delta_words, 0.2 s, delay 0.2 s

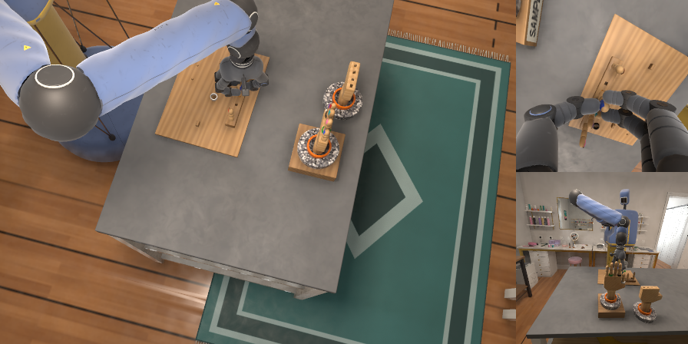R -33 1205 615, -4 100 5, -100 -4 -8, 1, tips 0 -14 158, 15 10 160, -15 10 160. Base. Camera 2147, 1 96 29, 100 -1 0

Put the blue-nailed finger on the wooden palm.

R right 76 up 67 away 18 tipnear 3 cw 41 tipleft 1 close 1t500503498i500498499m500498499 B500500500
